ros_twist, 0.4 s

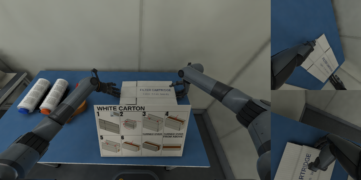R 660 -282 830, 25 65 -72, -26 -67 -69, 62, tips 17 8 124, 27 86 125, 6 87 125, -16 90 121. L 633 91 892, 15 -99 -6, -31 -11 94, 28, tips 58 -103 74, 33 -142 96, 6 -153 102, -22 -144 97. Base. Head 0 50. Camera 126 0 1470, 64 0 -77, 0 -100 0

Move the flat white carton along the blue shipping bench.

right_twist: {linear: {x: -0.005, y: -0.008, z: 0.042}, angular: {x: 0.51, y: -0.21, z: 0.00}}
right_gripper: {position: 0.062}
right_thumb: {thumb_x: 0.000, thumb_y: 0.000, thumb_z: 0.000}
right_index: {index_x: 0.000, index_y: 0.000, index_z: 0.000}
right_middle: {middle_x: 0.000, middle_y: 0.000, middle_z: 0.000}
right_ring: {ring_x: 0.000, ring_y: -0.007, ring_z: -0.001}
left_twist: {linear: {x: 0.000, y: 0.000, z: 0.000}, angular: {x: 0.00, y: 0.00, z: 0.00}}
left_gripper: {position: 0.028}
left_thumb: {thumb_x: 0.000, thumb_y: 0.000, thumb_z: 0.000}
left_index: {index_x: 0.000, index_y: 0.000, index_z: 0.000}
left_middle: {middle_x: 0.000, middle_y: -0.004, middle_z: -0.004}
left_ring: {ring_x: 0.000, ring_y: 0.000, ring_z: 0.000}
cmd_vel: {linear: {x: 0.000, y: 0.000}, angular: {z: 0.000}}
head: {pan: 0.00, tilt: 0.00}
